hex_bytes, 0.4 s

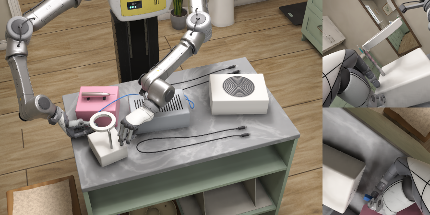R -302 1297 1247, 96 17 23, -15 98 -9, 0, tips 17 39 135, 18 58 135, 7 49 67, -12 46 60. L -167 1265 1140, -31 90 -31, 63 44 64, 7, tips 16 -34 134, 17 -67 136, 7 -47 80, -11 -43 71. Base. Camera 1338, -2 69 72, 100 3 0

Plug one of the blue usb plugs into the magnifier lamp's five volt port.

85A8188218497EF874FFF800800800800800800800800800800800800803819830800800800EEE800800800800800800800800800800800800800800800
